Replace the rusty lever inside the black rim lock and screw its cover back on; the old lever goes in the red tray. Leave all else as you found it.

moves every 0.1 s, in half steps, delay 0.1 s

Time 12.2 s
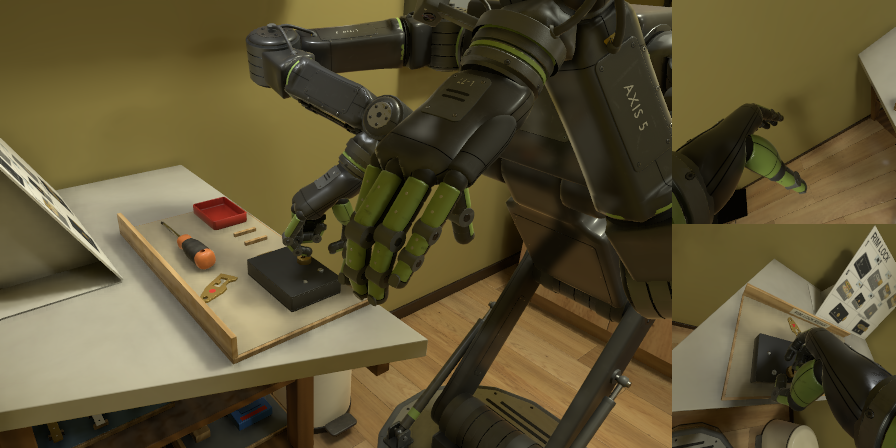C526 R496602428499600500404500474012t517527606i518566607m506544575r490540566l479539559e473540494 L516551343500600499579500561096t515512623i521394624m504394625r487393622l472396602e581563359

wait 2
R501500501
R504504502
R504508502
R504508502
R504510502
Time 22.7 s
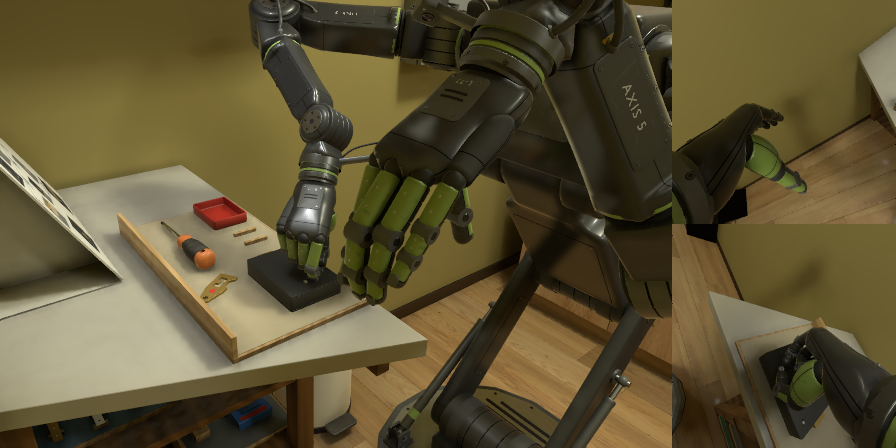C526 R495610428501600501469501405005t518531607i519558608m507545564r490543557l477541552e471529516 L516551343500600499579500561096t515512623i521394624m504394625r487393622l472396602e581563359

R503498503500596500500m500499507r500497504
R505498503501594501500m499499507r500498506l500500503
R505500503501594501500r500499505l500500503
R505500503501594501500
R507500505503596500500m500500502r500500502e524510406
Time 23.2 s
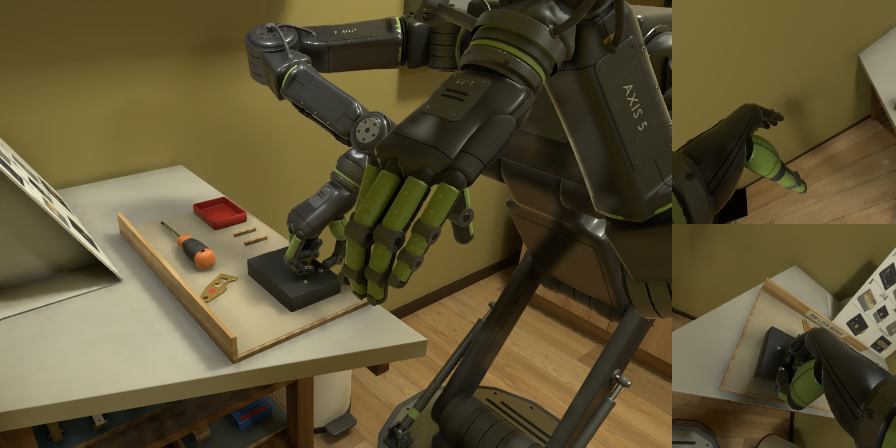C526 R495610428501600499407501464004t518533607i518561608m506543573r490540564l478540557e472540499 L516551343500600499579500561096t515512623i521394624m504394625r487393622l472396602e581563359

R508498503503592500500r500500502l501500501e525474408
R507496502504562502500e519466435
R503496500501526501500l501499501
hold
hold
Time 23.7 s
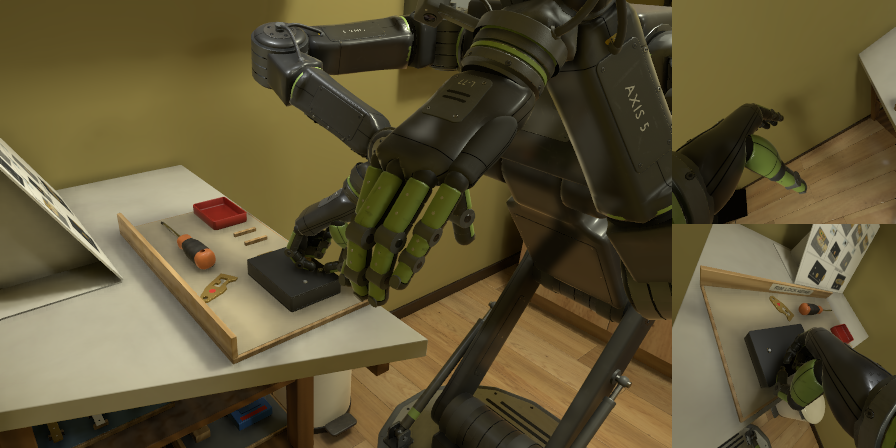C526 R496610428500600499402500519004t518533607i518561608m506543574r490540566l479539559e476538482 L516551343500600500579500561096t515512623i521394624m504394625r487393622l472396602e581562359

hold
hold
Rt499504500i500495500
R503498503503500500500e502488493
Rt500504500i501495500e502486493
Ri501495500
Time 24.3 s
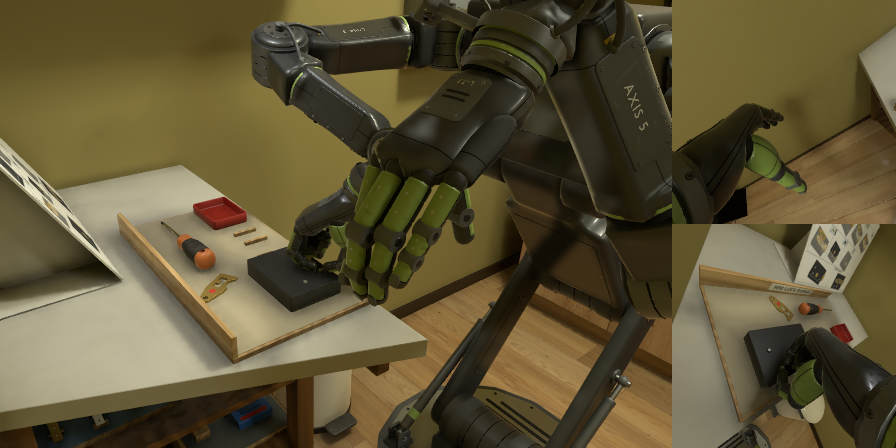C526 R496610429500600501402500519000t517536607i518558608m506543574r490540566l479539559e477537481 L516551343500600499579500561096t515512623i521394624m504394625r487393622l472396602e581563359

R501500501500498500500t500497499i500499499e502492496
Rt500500497i500496497m500500499r500500499l500500499e500490497
R504500502500496500500m500500497r500500497l500500498
R503498500500492500500t501502499i501496498l500500498
R501498501500466500500m500500497r500500497l500500498
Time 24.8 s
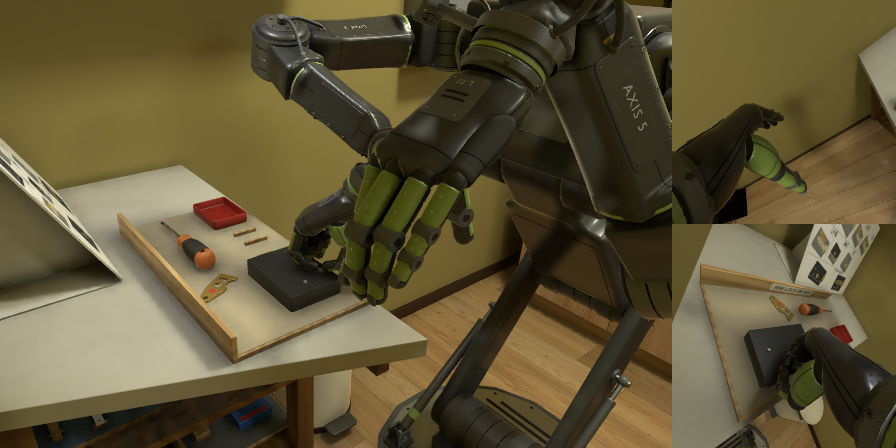C526 R496610429500600501401500517000t517536605i519556607m506543573r490540565l479539558e477535480 L516551343500600499579500561096t515512623i521394624m504394625r487393622l472396602e581563359

R500498500497438500500t501503500i501495498m500500497l500501498
R500498500497424500500t500504499i501495498m500500497r500501498
R500498500500422500500t500505498i501494497m500500497r500501498l501501498
R500498500500424500500t500506497i501493497r500501497l500501498
R499498499499424499500m500501498l500501498
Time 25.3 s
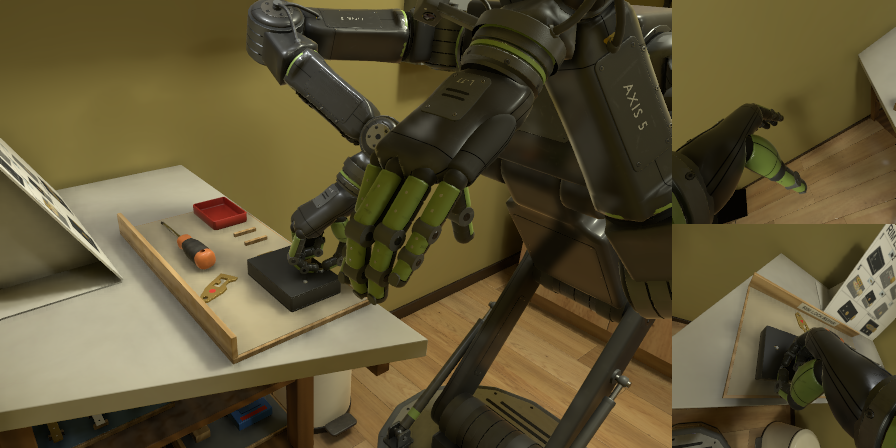C526 R495610429500600501407500464000t518536606i519555608m506544568r490541561l479540555e473529491 L516551343500600499579500561096t515512623i521394624m504394625r487393622l472396602e581563359

R499498499499424499500t500507496i501492496m500501498r500501498l500500498
R499498499499424501500t501508496m500501498r500501498l500500498e492490569
R499498499499424501500t501510495i502491495m500500498r500501498e495508569
R499498499499424499500e498514564
R499500499499426499500m500500498r499501498l500501499e500506545
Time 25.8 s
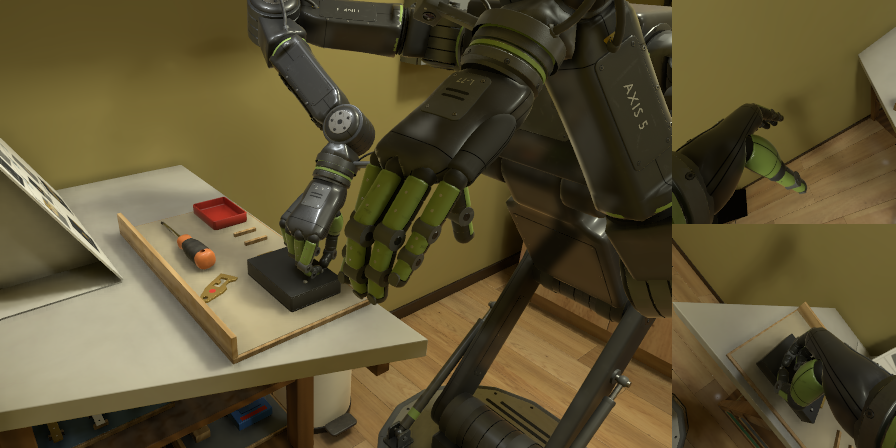C526 R495610428500600501455501411000t518536606i519555608m506545565r490542558l478541552e471526509 L516551343500600499579500561096t515512623i521394624m504394625r487393622l472396602e581562359

R501498499499430499500e504482513
R500498497497454500500
R500498497499482501500t501508496i501492496
Rt500503498i500497498
R500498500500506500500t500499500i500501500
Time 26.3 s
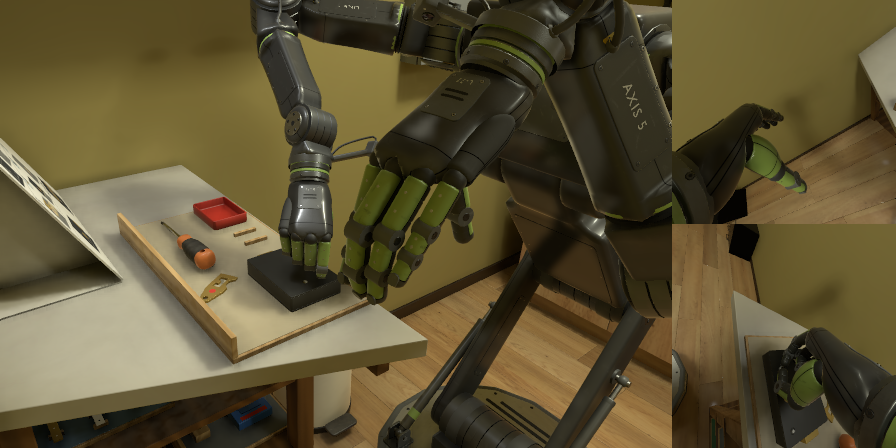C526 R495610428500600500503500400000t518536606i520554608m506545563r489543556l478542551e472523515 L516551343500600499579500561096t515512623i521394624m504394625r487393622l472396602e581563359

R500500503501534499500t500497500i499504500
R500500506501568499500t500496500i500505500
R500500506501586501500t500498500i499506500m500499503r500500502l500500501
R501498504501592501500m500500506r500498504l501497503
R504498502501594501500i498502500m500498507r500499503l500499503
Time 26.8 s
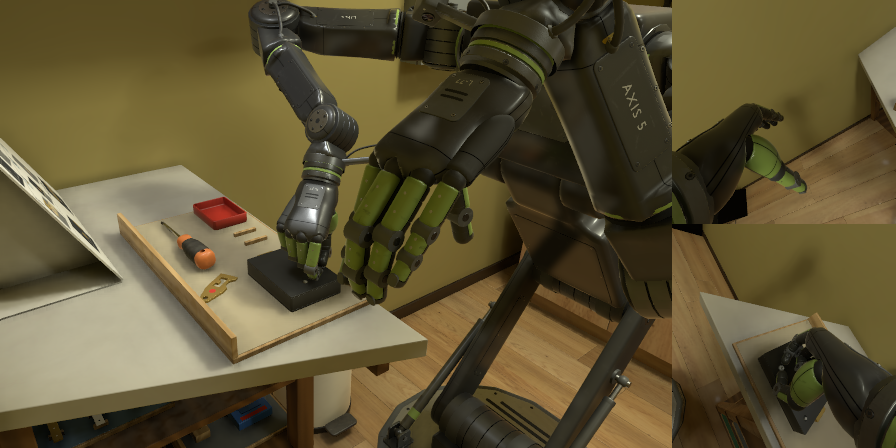C526 R495610428500600501462501408004t518532606i520559608m506544564r489543557l478542551e471533515 L516551343500600499579500561096t515512623i521394624m504394625r487393622l472396602e581563359

R505500503501596501500m500500506r500498506l501498505
R505500503500594503500m500500505r500500504
R505498503501594501500l501499504e518530412
R505498503503594500500m500500502r500500502e524500404
R508498503503594500500m500500501r500499503e527464401
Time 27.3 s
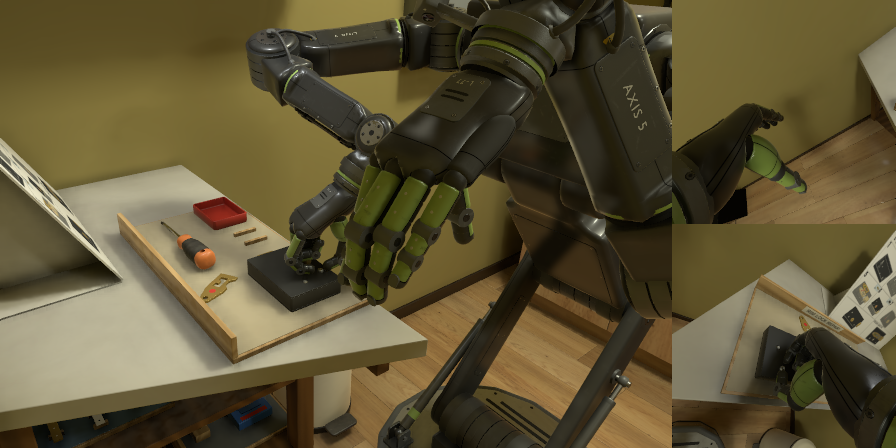C526 R495610428501600500404501471005t518533606i518561608m506544573r490541563l478539558e473543495 L516551343500600499579500561096t515512623i521394624m504394625r487393622l472396602e581562359

R505496503503566503500r500500502l500500501e521464430
R503496503503528503500r500500501
hold
Rt499502500i500498500
Rt500505500i501495500e500490497
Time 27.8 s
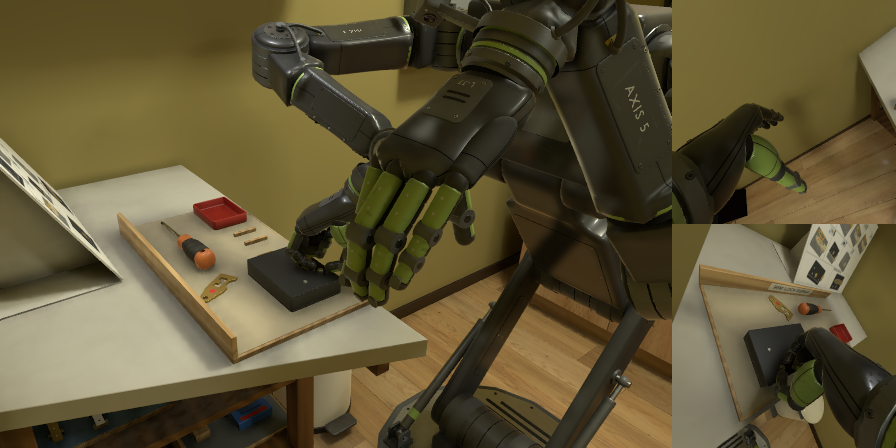C526 R496610429500600500402500519005t518533606i518561608m506543574r490541566l478539559e476538481 L516551343500600500579500561096t515512623i521394624m504394625r487393622l472396602e581563359

R500498500
Rt500503500i500495500l501500500e500490497
Ri500495500
Rt500499499i500497499
Rt501501498i501497497m500500498r500500498l500500498
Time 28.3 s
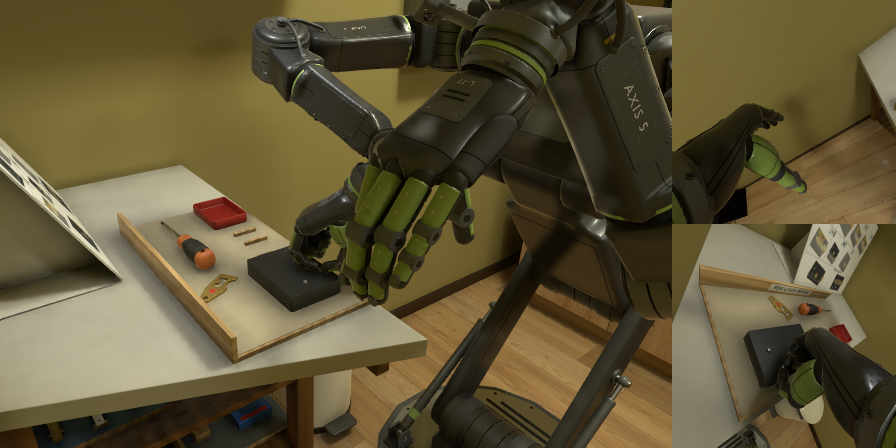C526 R496609429499600501402499518000t517537607i518556609m506543574r490541566l479539559e477536480 L516551343500600500579500561096t515512623i521394624m504394625r487393622l472396602e581563359

Rt501503498i501495497m500500497r500500497
R504500502500498500500m500500497l500500498e500488497
R504498502500496500500i501495498m500500497r500500497l501501498e502484493
R503500500500496500500t500504498i501494497m500500497l501501498
R503500500499474499500t500505498i501493497m500500497r500500497l501501498
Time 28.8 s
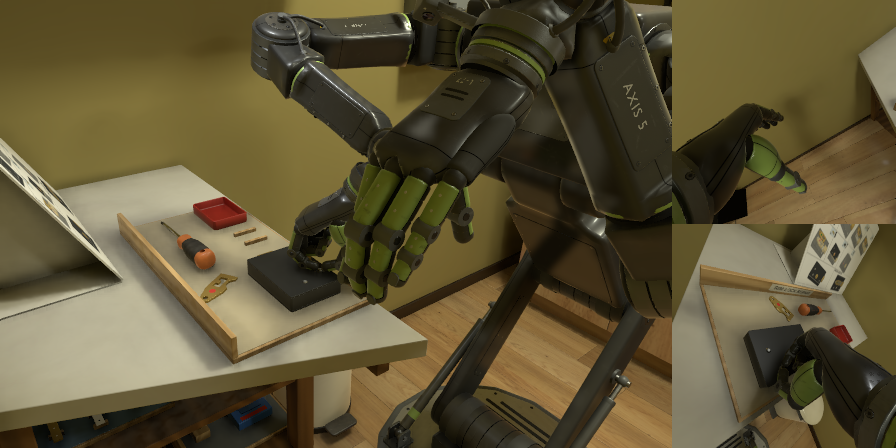C526 R496609429500600501402500517000t518537606i519556608m507544570r490541563l479539557e477534480 L516551343500600499579500561096t515512623i521394624m504394625r487393622l472396602e581562359

R500500500499444499500t500506497m500500497r500501498l500501498
R500500500500426500500i502492496r500501498e480484553
R500500500500422500500t501507497m500501498r500501498l500501498
R500500500500422500500t501508496i502491495m500501498r500501498
R500500497497422500500
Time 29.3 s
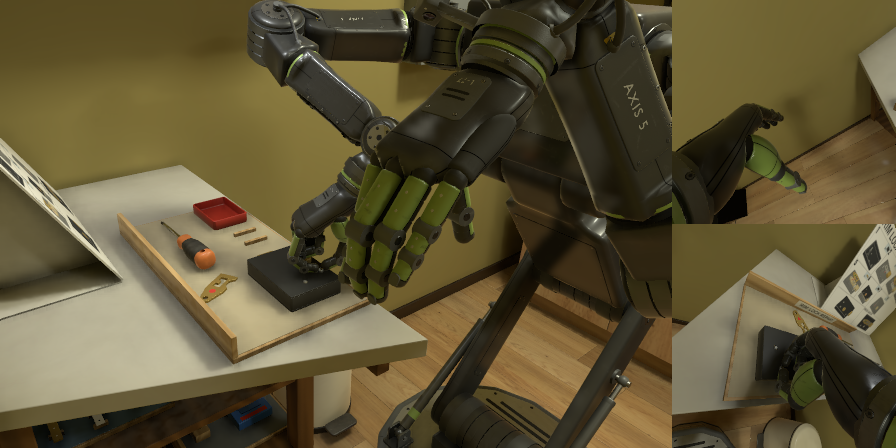C526 R495609429500600501405501468000t517536606i520555608m507544566r490542559l478541554e474530490 L516551343500600499579500561096t515512623i521394624m504394625r487393622l472396602e581562359

R500500497497424500500t502509495m500500498r500501498l500500498
R500498497500422500500
R500498497500422500500e495500569
R500498497497424500500e496518571
R501498499497424500500e500508551
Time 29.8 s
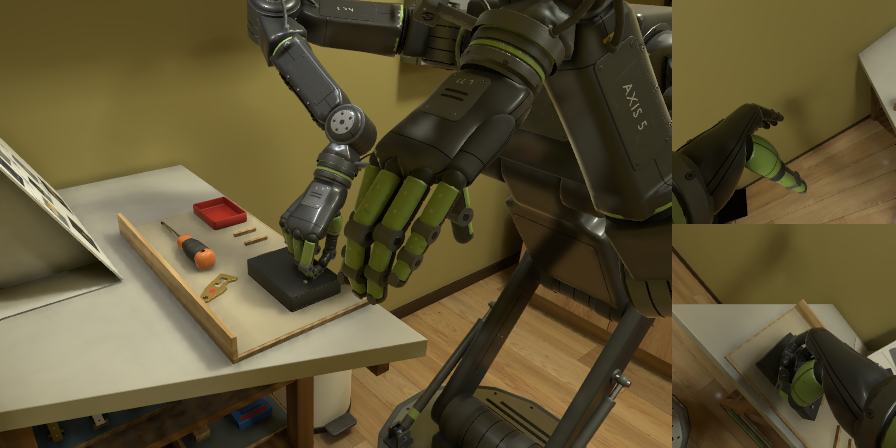C526 R495610428500600502451501413000t516536606i521554608m507544564r490543557l478541551e471526508 L516551343500600499579500561096t515512623i521394624m504394625r487393622l472396602e581563359

R501498499500424500500e503484519
R502498496499446501500
R500498497497474500500m500501499r500500499
Rt501505498i500496498
R501498499500502500500t499500500i500501500m500499500r500500501
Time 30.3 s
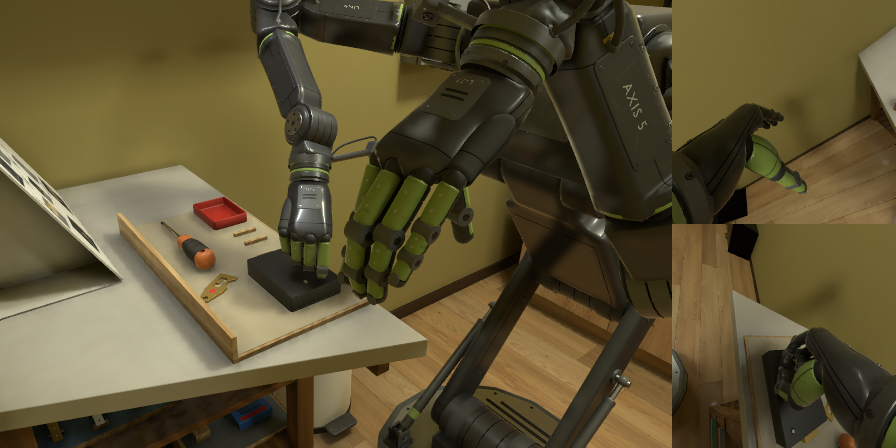C526 R495610428500600501503501400000t517536606i521554608m507545563r490543557l478541551e472523514 L516551343500600499579500561096t515512623i521394624m504394625r487393622l472396602e581563359

R501500501501526501500t500498500i500503500m500499501r500500501
R501500504503562500500t499496500i500505500
R500500506501586501500t500496500
R501498504500592503500t500499500i499504500m500500504r500500502l500499502
R503498503500594503500i498503500m500500506r500500504l501498505e501536435
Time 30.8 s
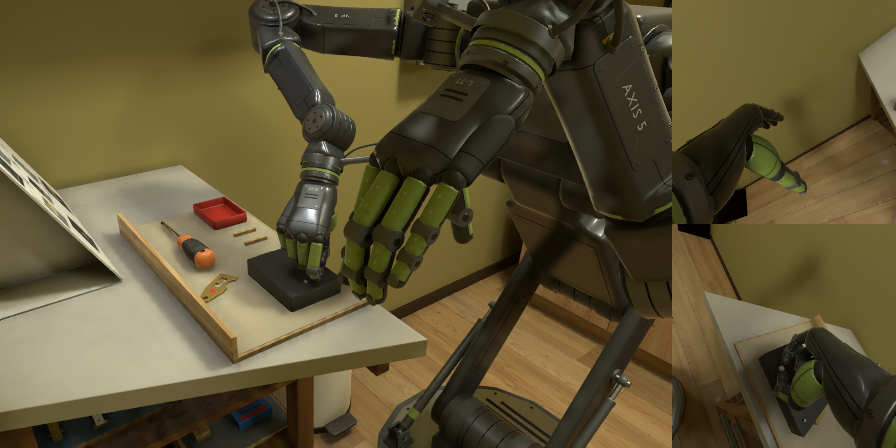C526 R495610428501600501465501406004t517532606i521558608m507544564r490543557l478541551e471532515 L516551343500600499579500561096t515512623i521394624m504394625r487393622l472396602e581563359

R503498503501594501500m500500506r500498506l500499504
R505498503501594501500m500500506
R507500505501596501500t501500500i499500500r500500502l500500502
R505498503501596501500m500500503r500500502e522510405
R507498502504594502500r500500502e527472398
